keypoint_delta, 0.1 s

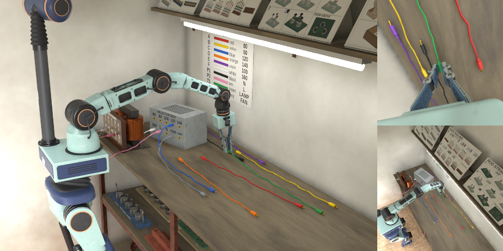R 184 912 2408, 13 99 9, -91 16 -39, 12. Base. Camera 966, 0 31 95, 100 1 0

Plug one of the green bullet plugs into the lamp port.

R458465506489504484509499501 B500500500
